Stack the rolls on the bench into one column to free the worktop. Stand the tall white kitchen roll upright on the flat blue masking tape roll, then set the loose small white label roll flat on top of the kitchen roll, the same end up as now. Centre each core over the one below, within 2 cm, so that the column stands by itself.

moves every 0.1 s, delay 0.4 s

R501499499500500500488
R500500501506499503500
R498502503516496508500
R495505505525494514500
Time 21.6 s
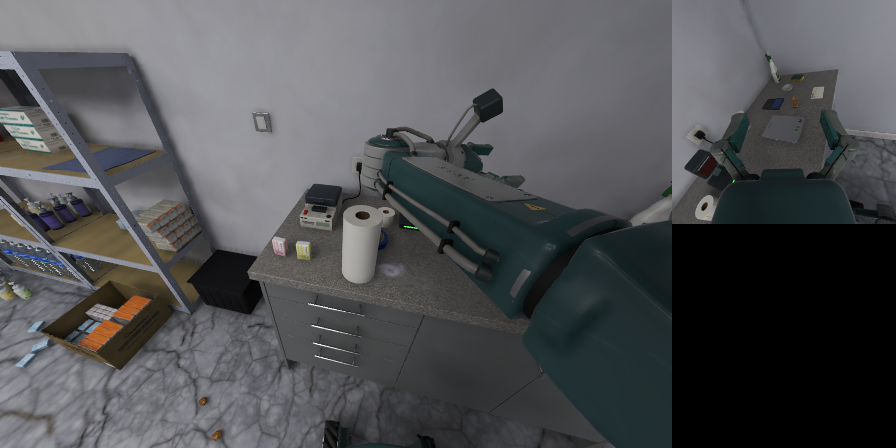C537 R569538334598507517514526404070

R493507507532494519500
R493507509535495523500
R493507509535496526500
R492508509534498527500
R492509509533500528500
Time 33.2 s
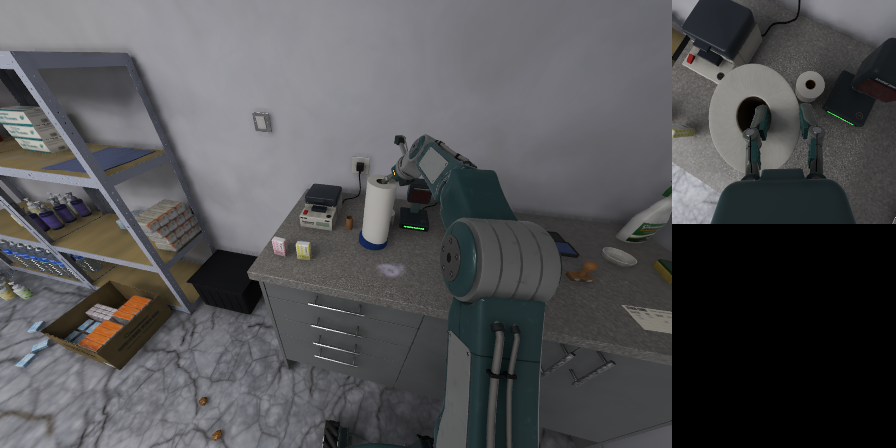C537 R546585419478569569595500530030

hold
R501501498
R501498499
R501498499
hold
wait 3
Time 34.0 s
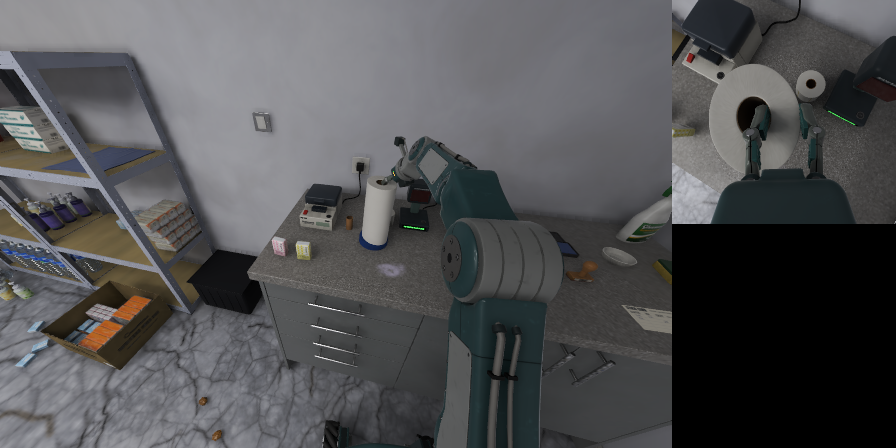C537 R546586418478569569595500530030

R501498498500500500519
hold
hold
hold
hold
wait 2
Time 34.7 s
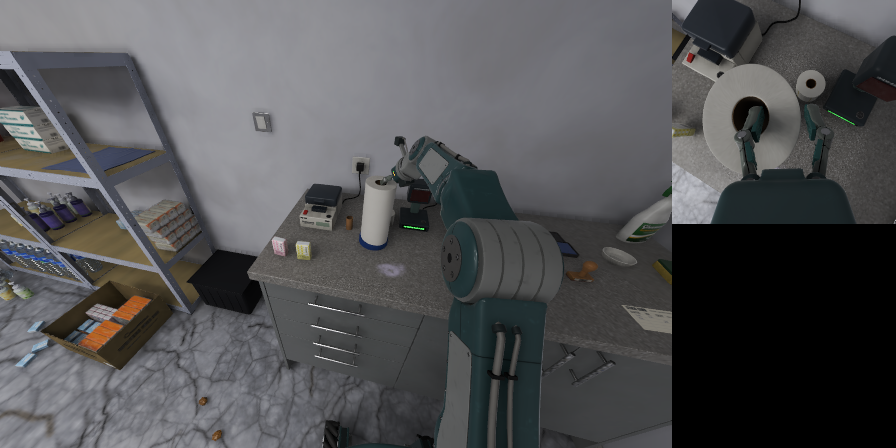C537 R546586418478569569595500530048

R501486496500501500500
R505474495
R517472500502503500500
R531480508503505501500
R540494515503506501500
R542508519504506501500
R532525520503505501500
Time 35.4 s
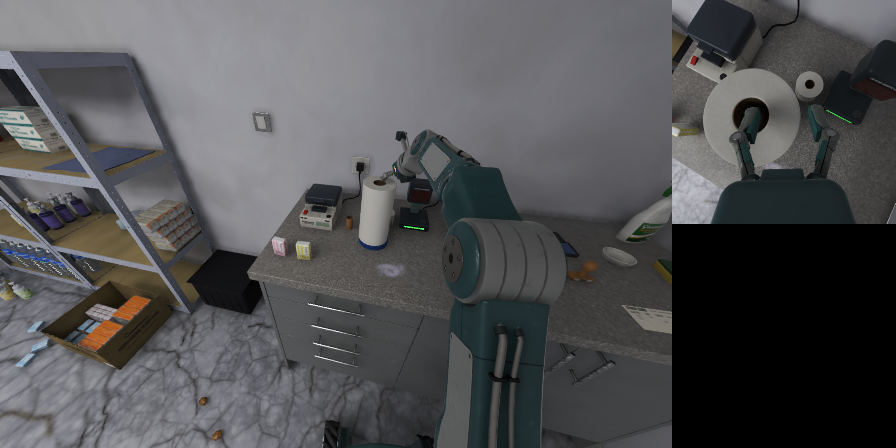C537 R547580417479569569596500530049

R520536519502503501500
R508544516502501500500
R499546513
R493546511
R492546510500499500500
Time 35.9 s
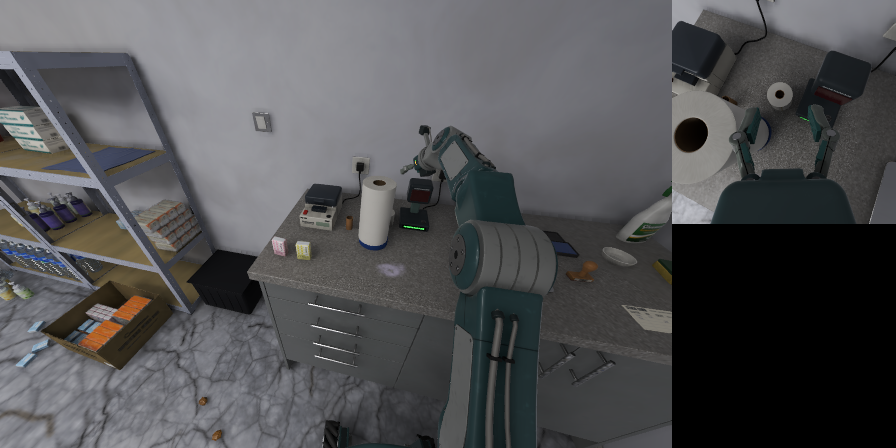C537 R565581426485565574598500520049

R493545511499499500500
R493545513
R493536514499499500500
R495527513
R499513507
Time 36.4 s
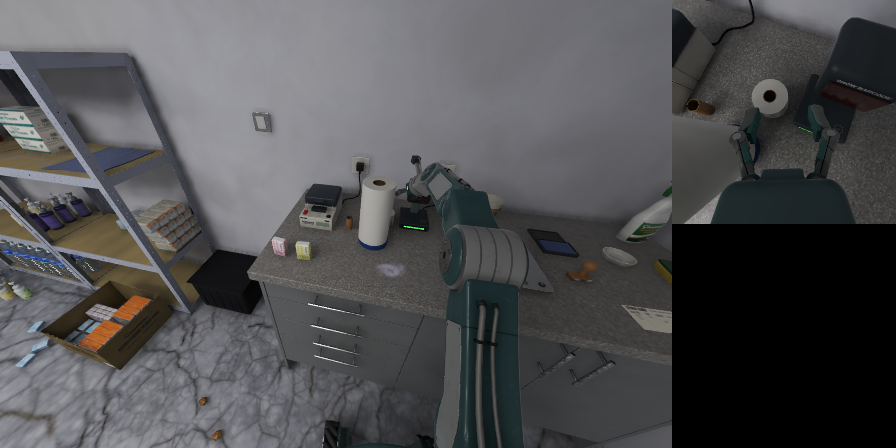C537 R566604433485564575598500520049

R500502501
R501497499
hold
R500500500500500500485
R498507507500499499500
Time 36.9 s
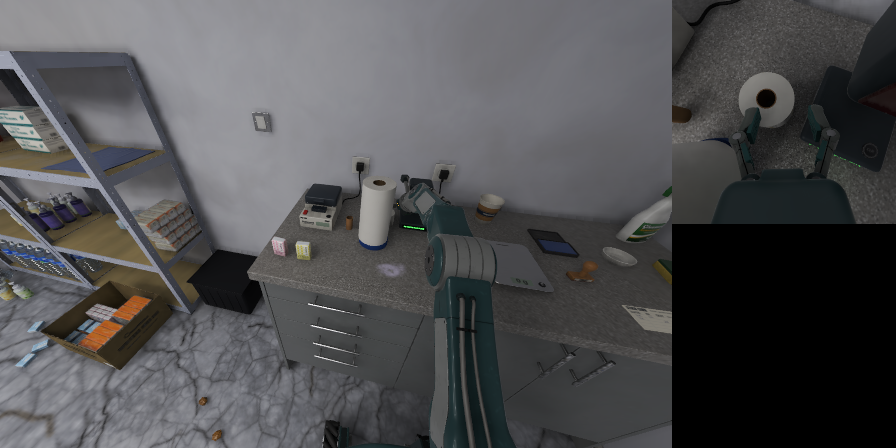C537 R562625441484566574598500521049

R497514514
R497516513
R498513509
R499509505
R499507503
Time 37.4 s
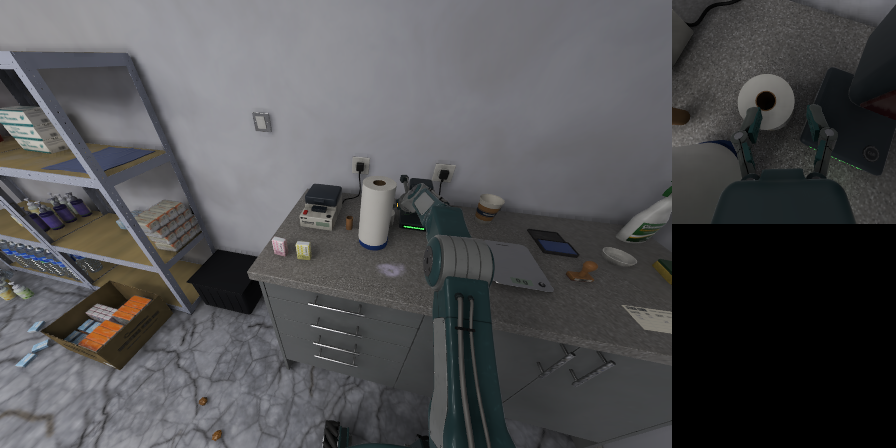C537 R562627443484566574598500521041

hold
hold
hold
R500499499500500500466
hold
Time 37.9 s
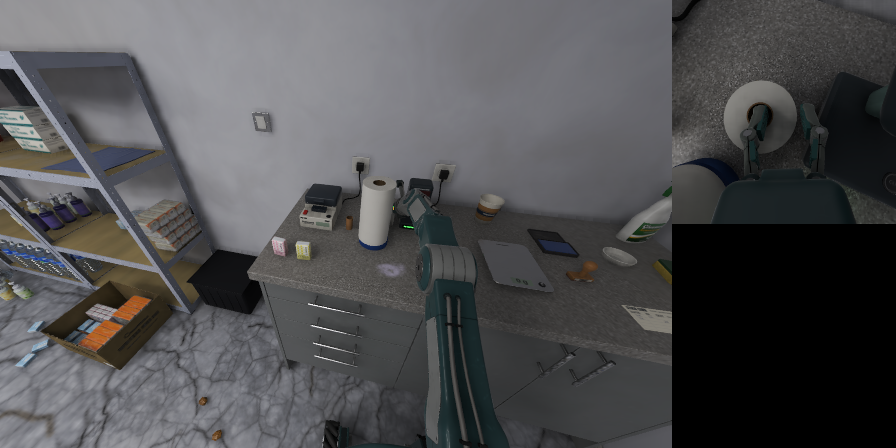C537 R561634448484566574598499522034

hold
hold
hold
hold
R501484499
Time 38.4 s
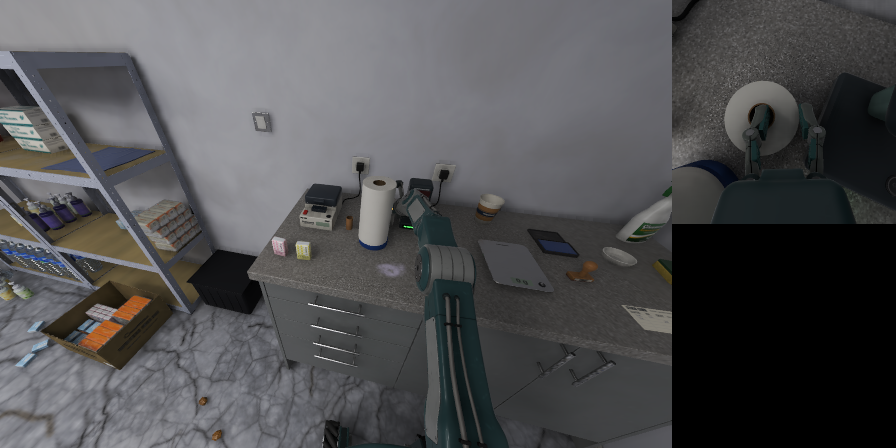C537 R560634449484566574598499522030

R501468498
R500452497
R499446496
R500441494
R501442492
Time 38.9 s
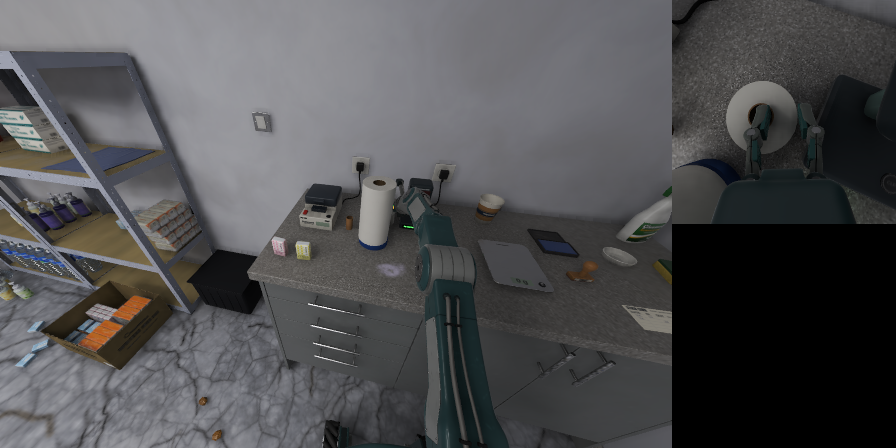C537 R561630448484566573598499522027

R505444489
R508446486500501500500
R513447481500502500500
R517450477500502500500
R519451474501503500500
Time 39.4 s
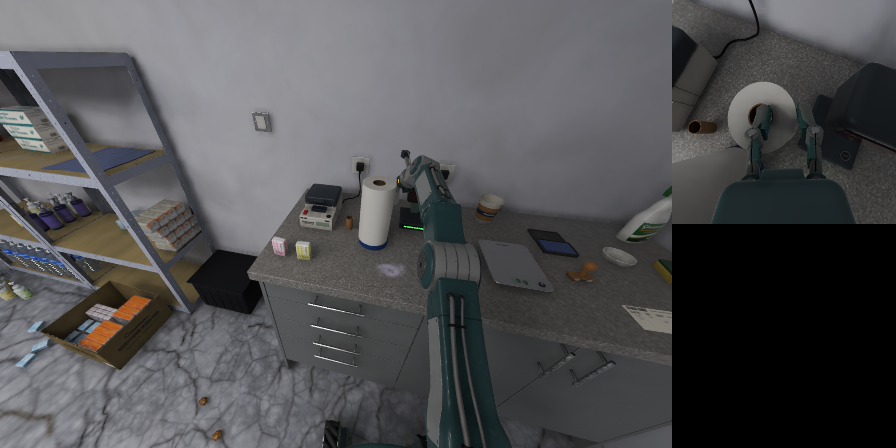C537 R561602446484566573598499522027

R516455472
R502459468
R486465467500499501500
R466476471500496501500
R454490477499493500500
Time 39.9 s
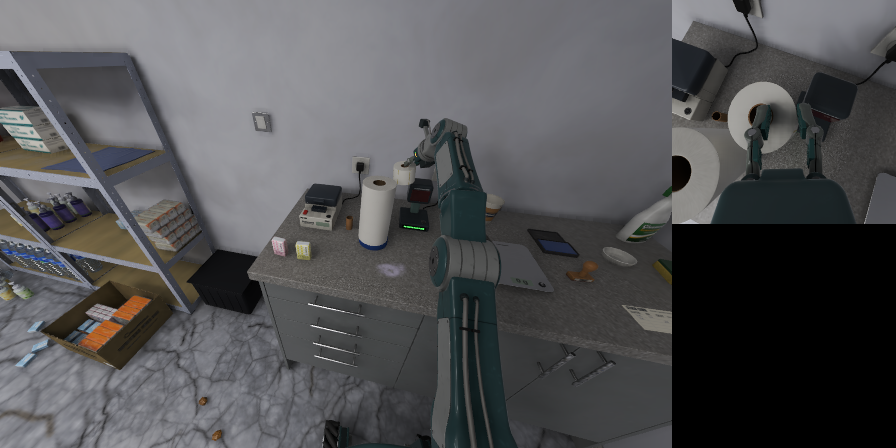C537 R568574434487566574598499518027

R450499482500492500500
R454503485500492500500
R471509490
R489514495
R499510498500499501500
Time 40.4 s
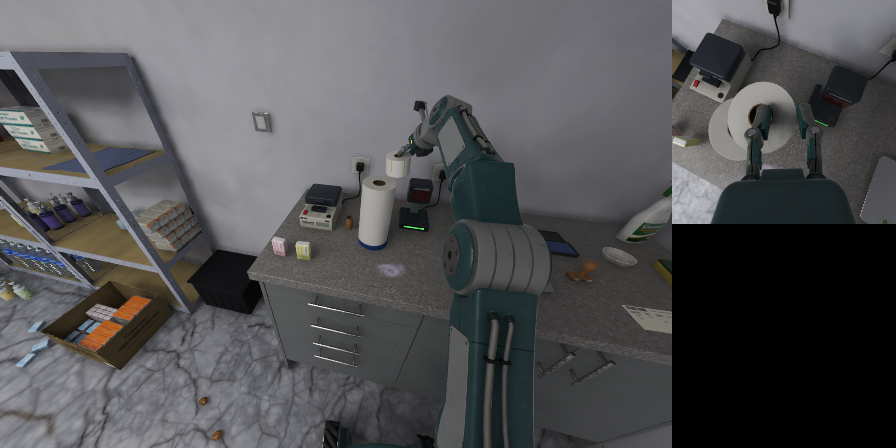C537 R554560419482566573597499525027

hold
hold
hold
hold
R502499498
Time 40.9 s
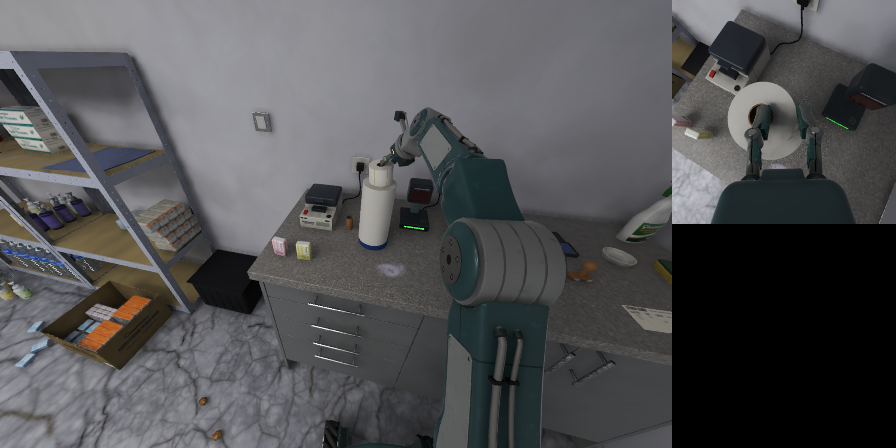C537 R543568417477566572595500530027

R503499498
R502499498
R501500498
R501498498
hold
hold
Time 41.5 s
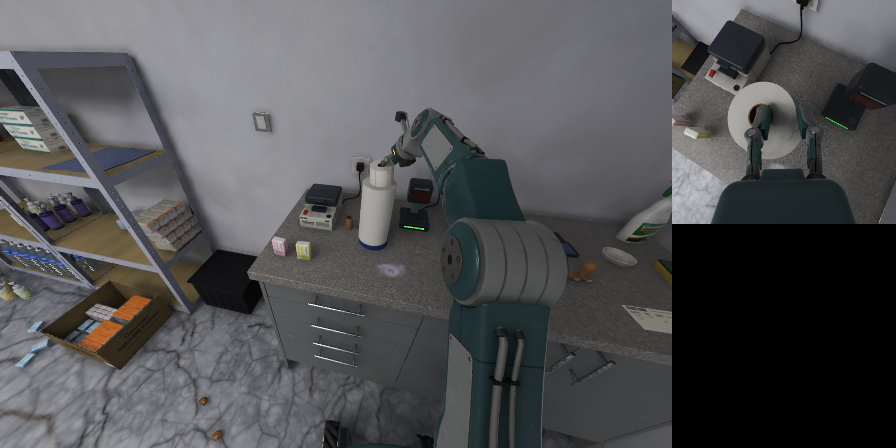C537 R543568417477566572595500531027

hold
hold
hold
R501498499500500500510
hold
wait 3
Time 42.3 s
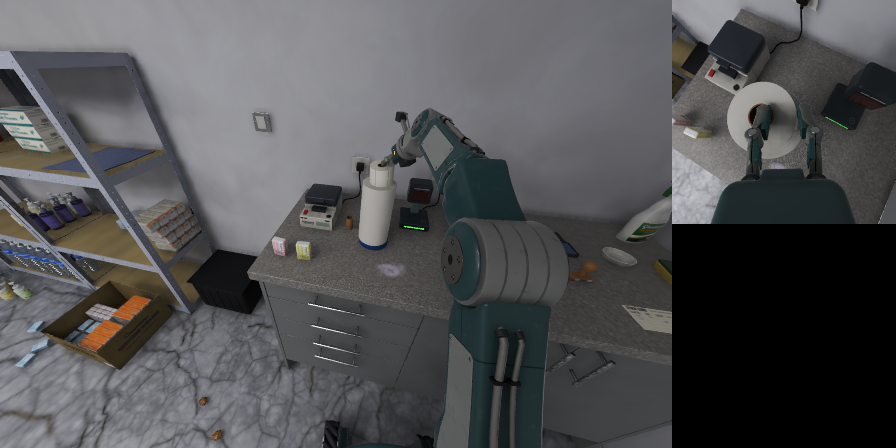C537 R543569417477566572595500531027

hold
R501491497
R502483495
R503480494
R503483495
R501489496
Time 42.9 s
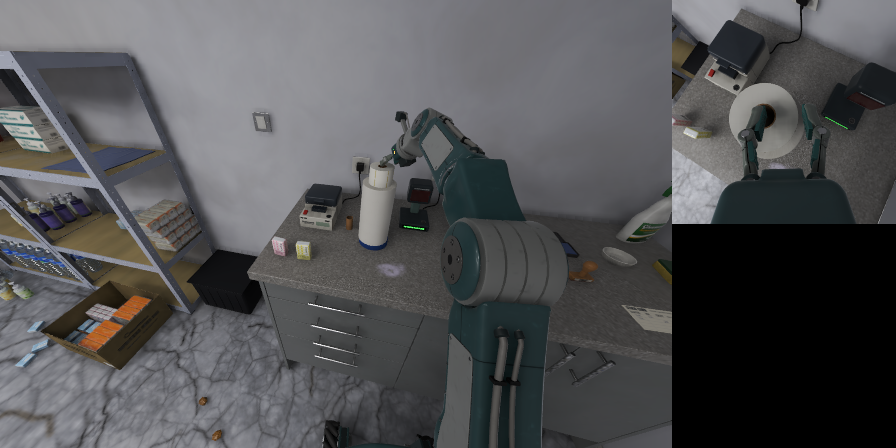C537 R543568417477566572595500531037

hold
hold
R501498499
hold
R502497497500500500533
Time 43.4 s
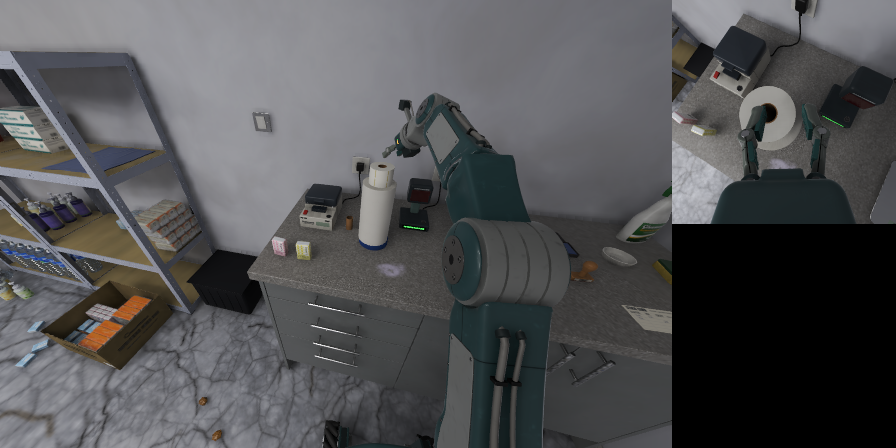C537 R544561415477566572595500530037

R504491488
R507484477501500500500
R510480469
R512479466501500501500
R513477465
R512478468
R509483474500500500500
